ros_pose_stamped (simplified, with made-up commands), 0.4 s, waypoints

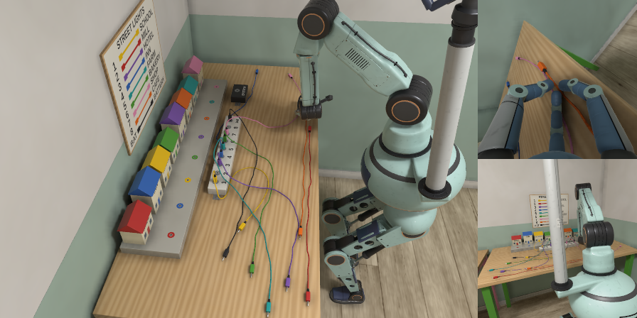R 253 -311 775, 1 -82 -57, 1 57 -82, 10, tips 0 -15 147, 11 5 145, -11 5 146. Base. Camera 329 1078 1790, 11 -71 -69, -99 -13 -2
pose: {position: {x: 0.2527, y: -0.3114, z: 0.7752}, orientation: {x: 0.001, y: 0.886, z: -0.463, w: 0.007}}
gripper: {position: 0.0105}
thumb: {thumb_x: 0.0000, thumb_y: -0.0154, thumb_z: 0.1466}
index: {index_x: 0.0112, index_y: 0.0046, index_z: 0.1454}
middle: {middle_x: -0.0113, middle_y: 0.0046, middle_z: 0.1459}
base: {forward: 0.0000, left: 0.0000, turn_left: 0.000}

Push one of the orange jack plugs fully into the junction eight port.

pose: {position: {x: 0.2557, y: -0.3371, z: 0.7796}, orientation: {x: 0.001, y: 0.886, z: -0.463, w: 0.005}}
gripper: {position: 0.0398}
thumb: {thumb_x: 0.0000, thumb_y: -0.0210, thumb_z: 0.1466}
index: {index_x: 0.0246, index_y: 0.0174, index_z: 0.1477}
middle: {middle_x: -0.0272, middle_y: 0.0197, middle_z: 0.1481}
base: {forward: 0.0001, left: 0.0000, turn_left: 0.000}
